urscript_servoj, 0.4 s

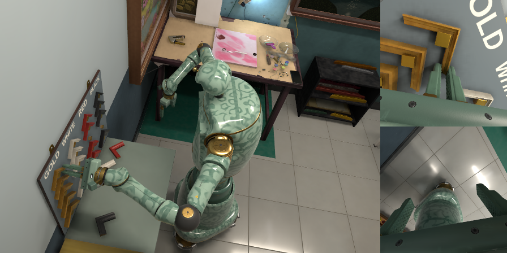R joints 29 83 -59 126 79 -74 103, 300 -377 -8, 0 1 -100, -56 -83 -1, 110. L joints 94 71 -88 106 1 -32 -31, 668 353 373, 99 -14 0, -10 -69 72, 10. Torso joints 279. Base. Camera 323 1000 1389, -9 -67 -74, -99 0 12
servoj([0.4996, 1.4547, -1.0305, 2.2016, 1.3840, -1.2908, 1.7948]) # right
rq_move(0) # right
servoj([1.6481, 1.2358, -1.5338, 1.8567, 0.0174, -0.5538, -0.5413]) # left
rq_move(231) # left
set_torso([0.279])
set_base([0.000, 0.000, 0.0000])

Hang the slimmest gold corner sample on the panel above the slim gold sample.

servoj([0.5008, 1.4531, -1.0299, 2.1998, 1.3864, -1.2929, 1.7938]) # right
servoj([1.6376, 1.2313, -1.5306, 1.8505, 0.0029, -0.5525, -0.5321]) # left
rq_move(255) # left
set_base([0.000, 0.000, -0.0004])
